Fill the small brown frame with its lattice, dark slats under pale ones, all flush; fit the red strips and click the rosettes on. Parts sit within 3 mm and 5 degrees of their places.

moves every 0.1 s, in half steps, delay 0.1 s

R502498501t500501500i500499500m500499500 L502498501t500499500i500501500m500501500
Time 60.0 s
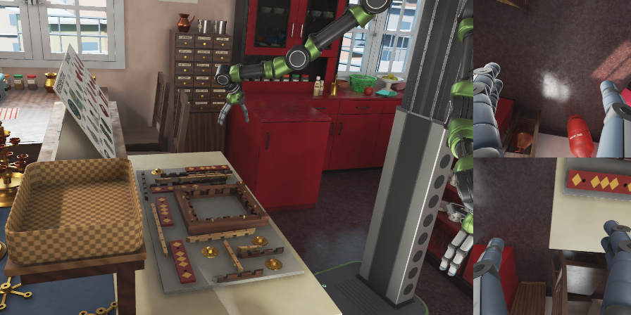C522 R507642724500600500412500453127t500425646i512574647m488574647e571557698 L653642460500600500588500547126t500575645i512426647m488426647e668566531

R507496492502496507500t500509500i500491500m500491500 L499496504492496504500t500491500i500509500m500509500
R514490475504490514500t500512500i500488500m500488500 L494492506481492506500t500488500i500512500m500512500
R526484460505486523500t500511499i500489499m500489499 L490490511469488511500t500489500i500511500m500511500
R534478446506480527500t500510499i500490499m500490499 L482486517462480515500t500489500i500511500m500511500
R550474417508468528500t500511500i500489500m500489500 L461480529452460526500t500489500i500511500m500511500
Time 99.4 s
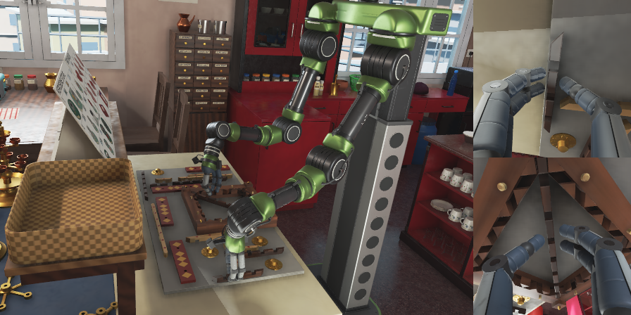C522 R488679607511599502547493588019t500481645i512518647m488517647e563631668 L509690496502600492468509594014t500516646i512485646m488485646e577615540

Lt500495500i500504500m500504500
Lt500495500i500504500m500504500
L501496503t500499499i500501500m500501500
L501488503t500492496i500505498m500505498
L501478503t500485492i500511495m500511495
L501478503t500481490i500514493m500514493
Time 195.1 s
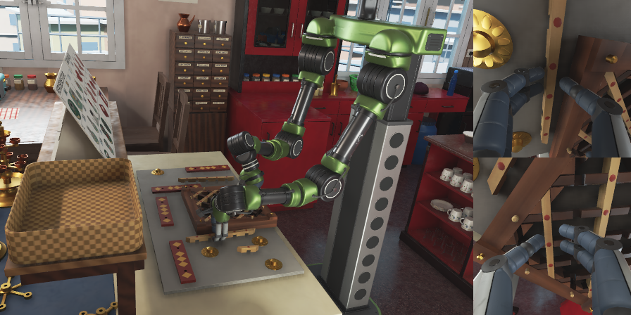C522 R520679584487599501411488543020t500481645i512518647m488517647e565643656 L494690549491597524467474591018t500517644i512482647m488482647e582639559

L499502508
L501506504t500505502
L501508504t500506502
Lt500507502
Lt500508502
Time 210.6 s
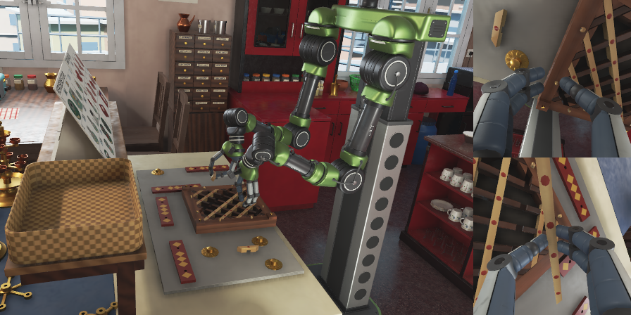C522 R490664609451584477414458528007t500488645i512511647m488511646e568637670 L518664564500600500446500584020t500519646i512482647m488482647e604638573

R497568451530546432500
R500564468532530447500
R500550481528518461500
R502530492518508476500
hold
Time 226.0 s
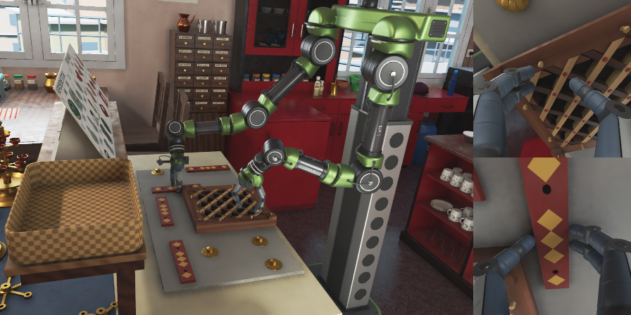C522 R450691637500600500470500595043t500470645i512529646m488530646e527617671 L519677573500600501401500516049t500534645i512467647m488467647e618640578

Rt500499500i500501500m500495500 L398506368500464500500
Rt500508498i500495499m500495499 L397508365499466502500
R504496499t500517495i500489497m500489497 L397510365499468502500
R504466499t500523493i500483496m500484496 L397510365499470502500
R507426498t500520493i500483495 L398512368500472500500
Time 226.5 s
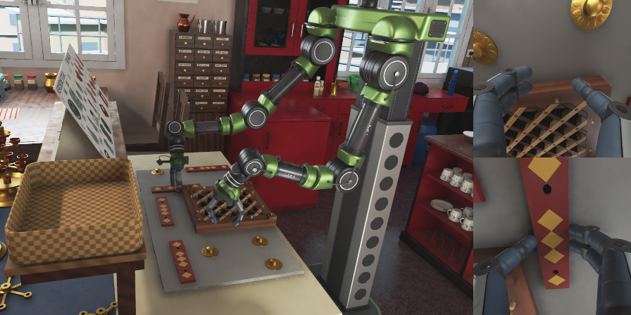C522 R450691636500600500470500595039t500473644i512529646m488528646e528618671 L497679546500600502400500491052t500535645i512466647m488466647e594636570

R520384498500500500500i500482495m500483495 L401514371501474503500
R546370496 L407514379501476503500
R589392491500502500500 L418514391499480502500
R631432486501504498500 L429514408499484502500
R655482483501504498500 L446516428499488502500
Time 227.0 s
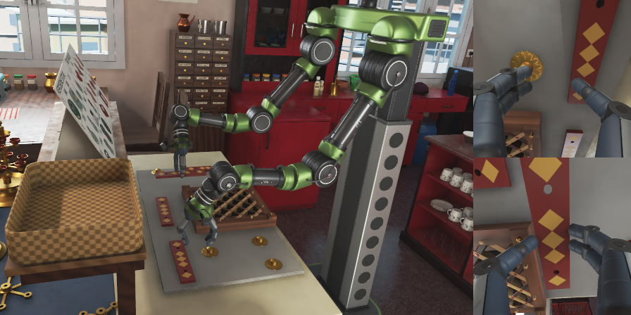C522 R458670635499600500470500595039t500473644i512528646m488528646e540626672 L477682520500600504403501474052t500535645i512466647m488466647e572624556

R659516482 L460516449499492502500
R642536483 L476512469
R620542486
R591542492
R567538494
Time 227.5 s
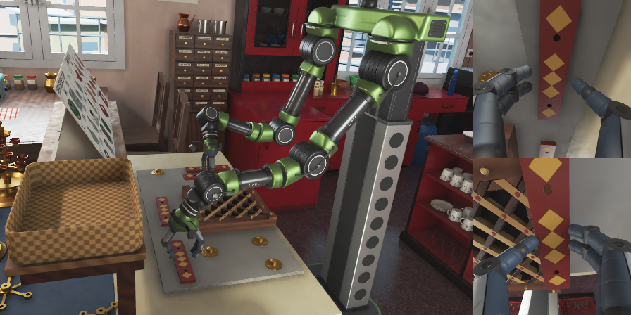C522 R487674632500600500472500596039t500473644i512528646m488528646e564637675 L470685511499600504405500470052t500535645i512466647m488466647e565617552

R539524498500500500500
R520512498
hold
L502498501500498500500
hold
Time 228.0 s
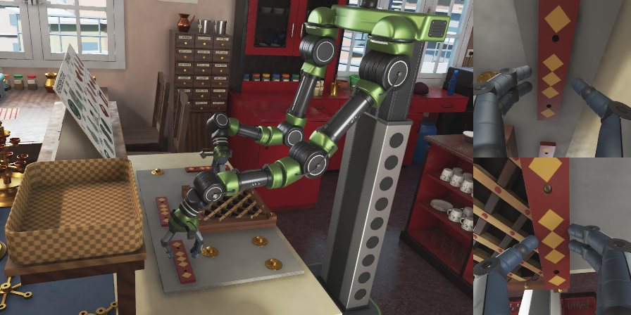C522 R494678631500600500471500596039t500473644i512528646m488528646e569638677 L470685511499600503405500470052t500535645i512466647m488466647e565617552

hold
hold
R501506498502500501500
R501514496504500501500
R501518496
R501520498
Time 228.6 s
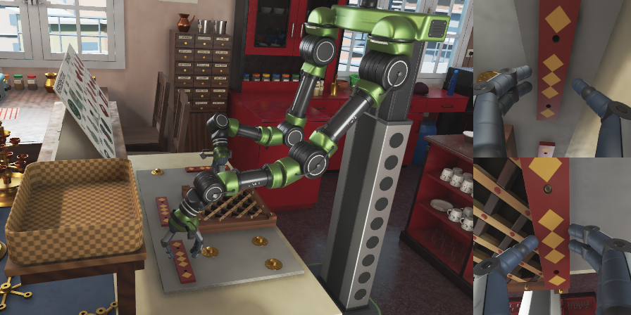C522 R494680631500600502472498596039t500473644i512528646m488528646e569638676 L470685511499600503405500469052t500535645i512466647m488466647e565617552

R500518500
R502516501
R502510501
R502506501
hold
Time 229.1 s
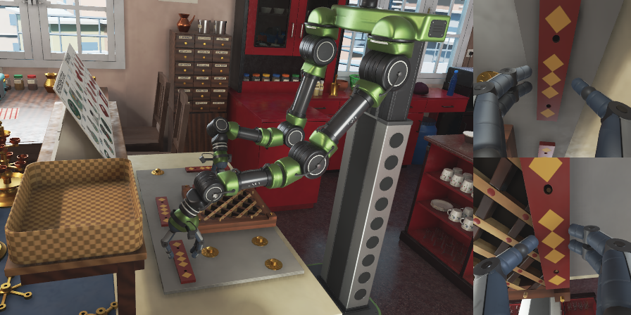C522 R493683630500600502472498596039t500473644i512529646m488528646e569638676 L470685511499600503405500469052t500535645i512466647m488466647e565617552

hold
Rt500514497i500486497m500487497 L501506504496502499500
R502496501t500505499i500495499m500495499 L500516506492502498500
R502494501t500499500i500501500m500501500 L500530506
R502490501t500498500i500502500m500502500 L503536505
R502482501t500497500i500503500m500503500 L504528501
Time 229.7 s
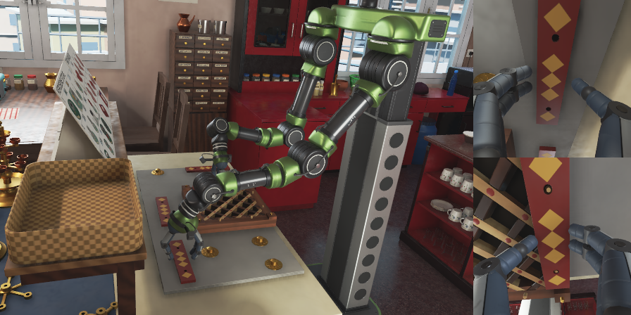C522 R493683630500600502472498596042t500471645i512530646m488530646e569638676 L470688512500600500405500470052t500535645i512466647m488466647e564616552

R502476501t500497500i500504500m500504500 L504516501
R501472503500498500500t500496500i500503500m500503500
R500472506500494500500
R500478506t500497501
hold
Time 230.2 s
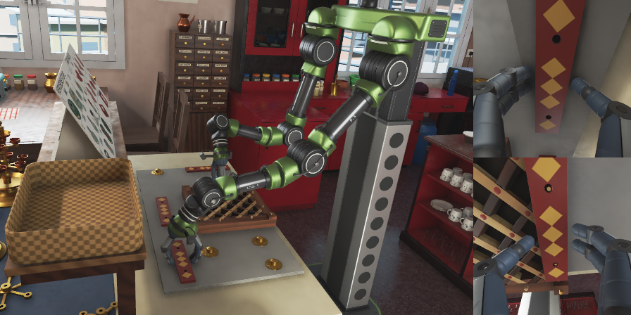C522 R493678631499600502469498595050t500467645i512533646m488533646e568638676 L470691512500600500405500470052t500535645i512466647m488466647e564616552

hold
hold
hold
R499494515496480511500 L504500501499500502500t500495500i500505500m500505500
R497488528491458527500
R496484545485440552500 Lt500495500
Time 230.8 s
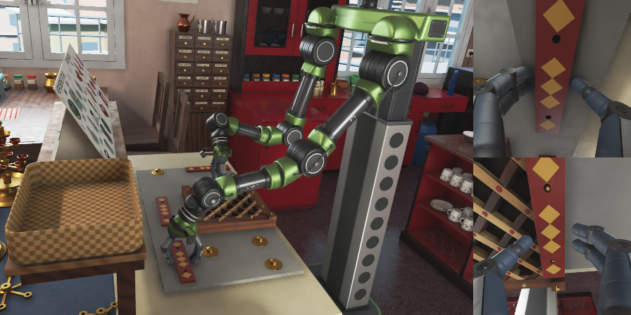C522 R493677632497600501464498593052t500465646i512534646m488533646e569638677 L470691512500600500405500470048t500533645i512467647m488467647e564616552

R498484552485432571500 L502500501t500495500i500505500m500505500
R497486560496424578500 Lt500495500i500505500m500505500
R495486566510416579500 Lt500501500i500505500m500505500
R490492570532410571500 Lt500496499i500503499m500503499
R487502573548410560500 L503496503500502500500t500486496i500509498m500509498
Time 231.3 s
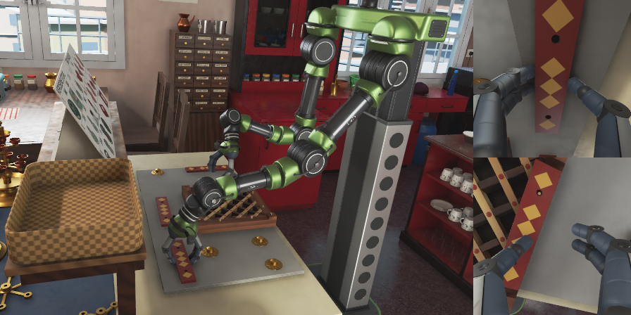C522 R491674643453587484428473564052t500465646i512534646m488534646e587640683 L470691512500600500405500470042t500530646i512471647m488471647e564616552

R486510575564410548500 L510472514500510500500t500478493i500514496m500514496
R485512577574412539500 L523440533500522500500t500478492i500516495m500516495
R487512580581412528500 L543412560500544500500i500517495m500518495
R487512580586414520500 L564402588500564500500
R485514579587414509500 L581420613500584500500
